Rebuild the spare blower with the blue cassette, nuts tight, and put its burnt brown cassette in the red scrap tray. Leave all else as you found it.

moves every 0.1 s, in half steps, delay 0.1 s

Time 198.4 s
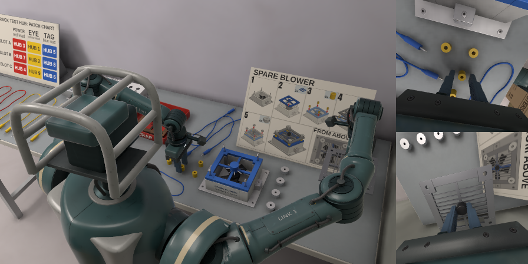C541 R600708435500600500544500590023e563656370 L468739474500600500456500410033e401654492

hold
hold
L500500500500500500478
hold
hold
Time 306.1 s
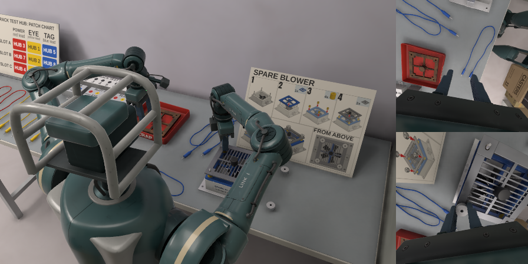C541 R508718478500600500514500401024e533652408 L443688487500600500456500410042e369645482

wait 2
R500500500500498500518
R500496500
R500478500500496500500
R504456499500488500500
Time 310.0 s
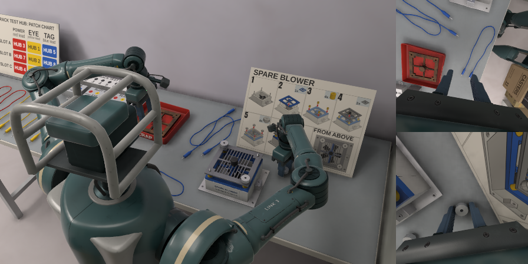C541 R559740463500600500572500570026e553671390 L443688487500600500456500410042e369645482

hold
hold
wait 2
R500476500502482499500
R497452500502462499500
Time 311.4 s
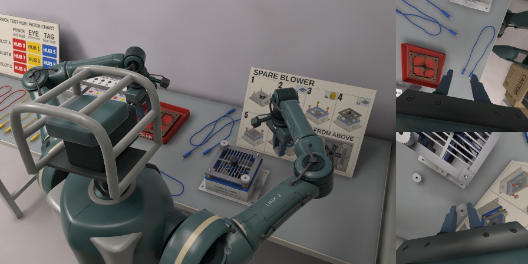C541 R550713464500600500451500587024e554657389 L443688487500600500456500410042e369645482

R450456502500410500500
R447460501502410499500
R448472500502414499500
R456484500499422498500
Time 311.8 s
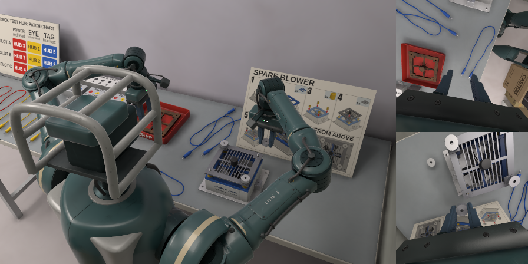C541 R539704464500600501407500537024e552654390 L443688487500600500456500410042e369645482

R474500501500450500500
R493514500500480500500
R502514499
hold
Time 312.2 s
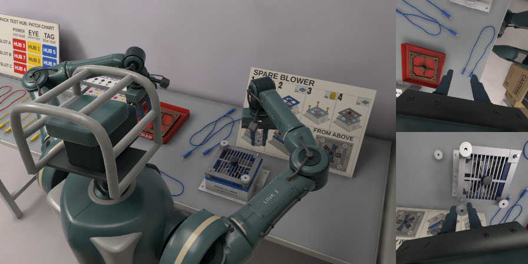C541 R535705464500600500401500515024e551655391 L444688487500600500456500410042e369645482

hold
hold
R500504500
R500510500
R500512500
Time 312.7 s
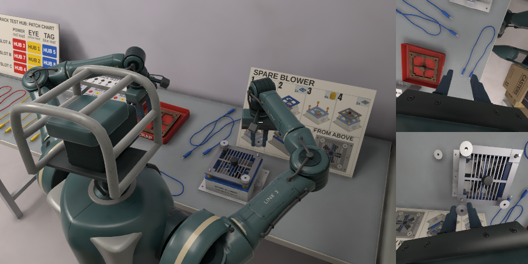C541 R535707464500600500401500515024e552656391 L443688487500600500456500410042e369645482

R500510500
R500510500
R501512502
R501512502
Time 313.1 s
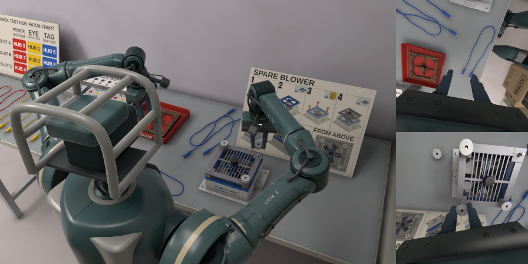C541 R535709464500600500401500515024e552656391 L443688487500600500456500410042e369645482

R500510500
R500510500
R500510500
R500512500
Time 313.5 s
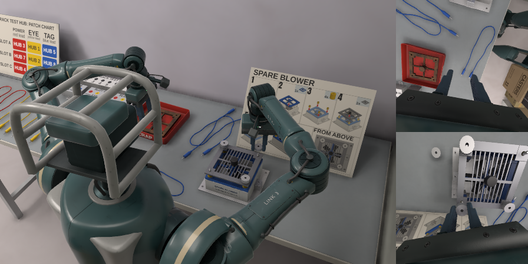C541 R536711464500600500401500515024e552658391 L443688487500600500456500410042e369645482

R500512500
R500512500
R500510500
R500510500
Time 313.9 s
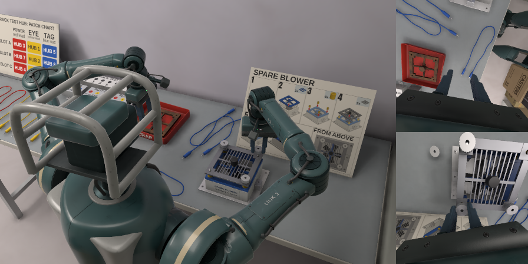C541 R535714464500600500401500515024e552659391 L443688487500600500456500410042e369645482

R500510500
R500512500
R500512500
R500510500
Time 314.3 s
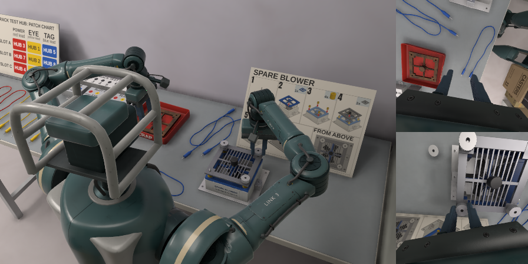C541 R536716464500600500401500515024e552660391 L443688487500600500456500410042e369645482

hold
hold
R500506500501546502500
R500506500500590503500e500494500
R500506500500606503500
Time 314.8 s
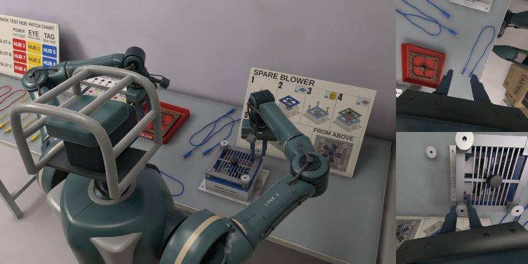C541 R536716464500600500407500538024e552660391 L443688487500600500456500410042e369645482

R500506500500608503500
R500506500500608503500
R500506500500608503500
R500506500500610503500
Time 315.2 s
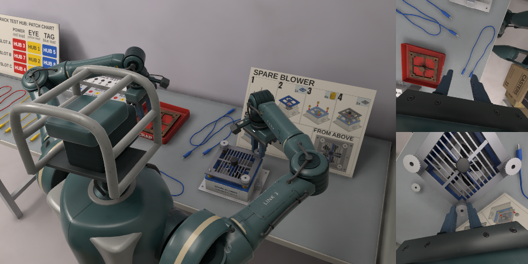C541 R536717464501600500454500589024e552659391 L443688487500600500456500410042e369645482

R500506500500608503500
R500506500500608503500
R500506500500608503500e499488498
R500506500500608503500
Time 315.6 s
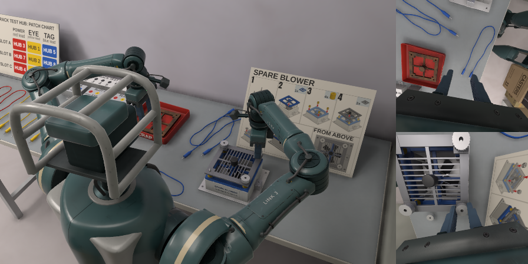C541 R536717464500600500543500590024e552657391 L443688487500600500456500410042e369645482

R500506500498608501500
R500506500498608501500
R500506500500608503500
R500506500500608503500
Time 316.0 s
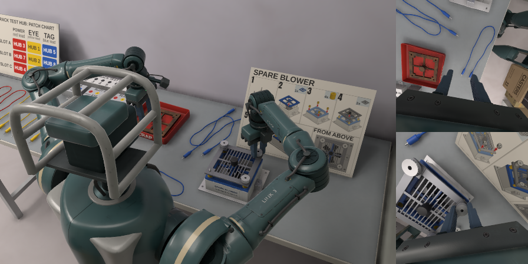C541 R536717464501600500592499540024e551656391 L443688487500600500456500410042e369645482

R500506500500608503500
R500506500498608501500
R500506500500608503500
R500506500500610503500
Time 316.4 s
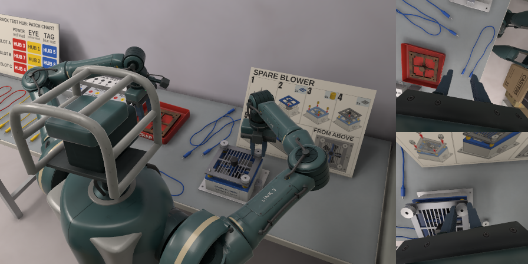C541 R536717464501600500592499461024e551654391 L443688487500600500456500410042e369645482

R500506500500610503500
R500506500500608503500
R500506500500608503500e495488504
R500506500500608503500
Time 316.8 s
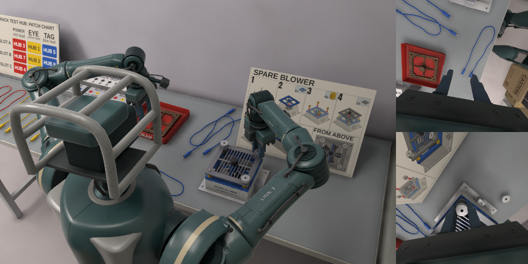C541 R536717464501600500524500403024e550652392 L443688487500600500456500410042e369645482

R500506500500608503500
R500506500500608503500
R500506500500600503511
R500506500500568503500
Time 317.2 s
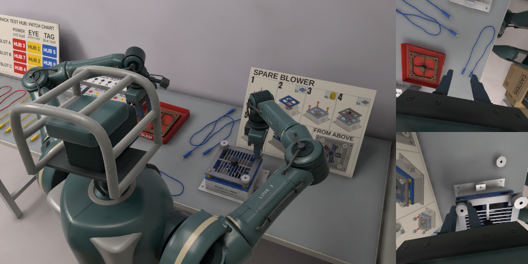C541 R536717464501600500447500415024e550649392 L443688487500600500456500410042e369645482

R500504500498522501500
R500498500500464500500
R500498500502420499500
R500500500502400499500
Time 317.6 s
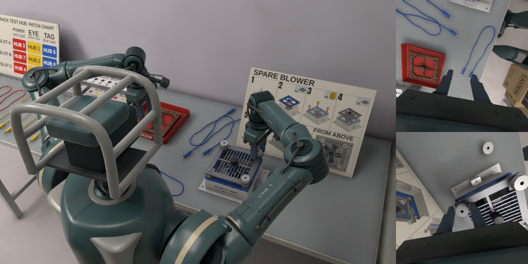C541 R535717464500600500440500420035e550650392 L443688487500600500456500410042e369645482

R500502500500396500500
R500500500500398500500
R500500500502398499500
R500500500502398499500e502502499
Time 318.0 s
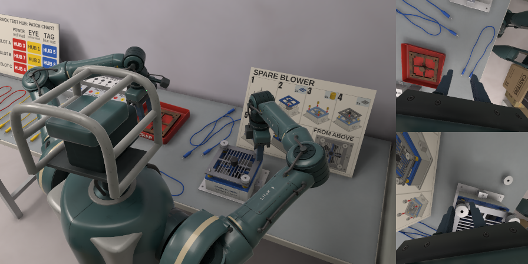C541 R536717464500600500523500403035e551653391 L443688487500600500456500410042e369645482

R500500500502398499500
R498500501502396499500
R500500500499396498500
R500500500500398497500
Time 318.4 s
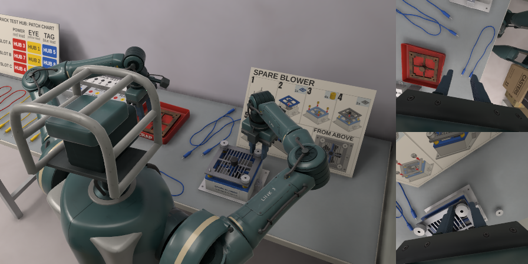C541 R535717464500600500580500439035e551654391 L443688487500600500456500410042e369645482

R500500500502398499500
R500500500500398500500
R501500502500398500500
R500500500500398500500
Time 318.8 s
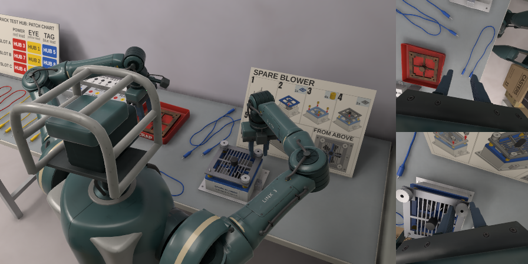C541 R536717464500600500597500523035e552657391 L443688487500600500456500410042e369645482

R500500500502398499500
R500500500502396499500e500498500
R500500500502396499500
R500500500502398499500
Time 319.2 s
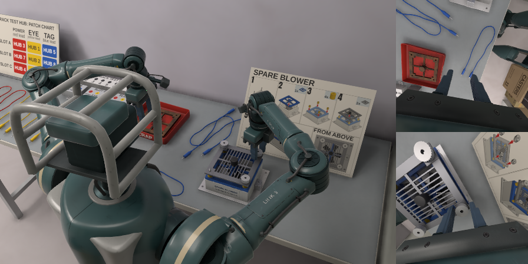C541 R536717464500600500553500585035e552657391 L443688487500600500456500410042e369645482

R500502500500398500500
R500500500500398500500
R500500500500398497500
R500500500500396497500
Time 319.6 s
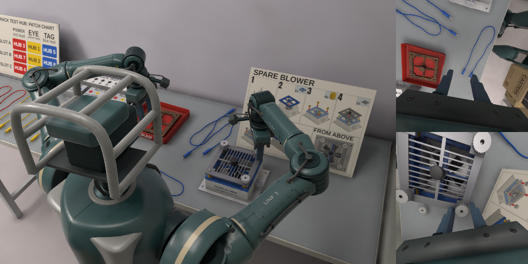C541 R536717464500600500478500598035e552659391 L443688487500600500456500410042e369645482

R500500500500396500500
R500500500500398500500
R500500500502398499500
R500500500502398499500
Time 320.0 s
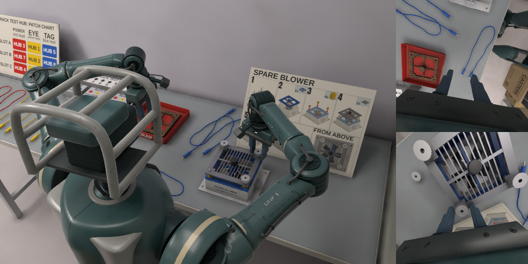C541 R536717464500600500415500553035e552661391 L443688487500600500456500410042e369645482

R500500500499404498485
R500500500499438498500
R500500500500474500500
hold
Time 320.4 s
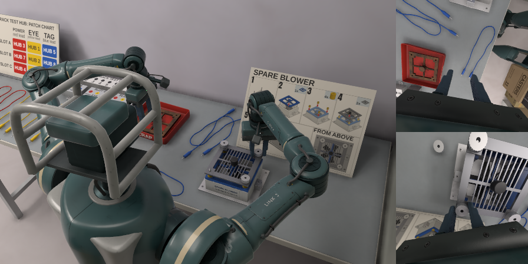C541 R536717464500600499400500500027e552661392 L443688487500600500456500410042e369645482

hold
R500500500500500500493
R500500500500500500504
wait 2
R500500500500544500500e500492497
R500500500500588500500
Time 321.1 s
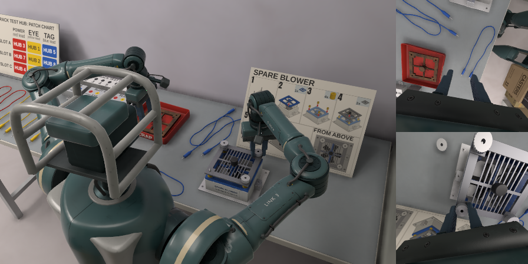C541 R536717464500600500401500510026e552661391 L443688487500600500456500410042e369645482

R500500500500602500500
R500500500500602503500
R500500500500602503500
R500500500500602500500
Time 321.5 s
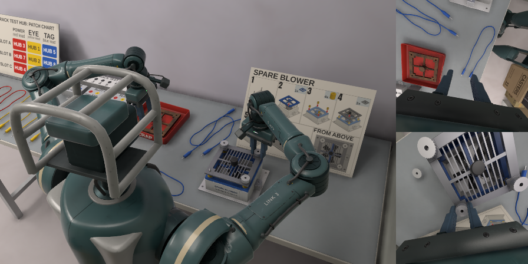C541 R536717464500600500437500577026e552660391 L443688487500600500456500410042e369645482

R500500500500602500500
R500500500500602503500e499488498
R500500500500602503500
R500500500500604500500
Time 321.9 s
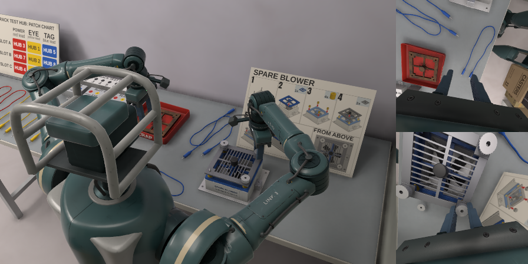C541 R536717464500600500510500600025e552658391 L443688487500600500456500410042e369645482

R500500500500602500504
R500500500498602501500
R500500500498602501500
R500500500498604501500
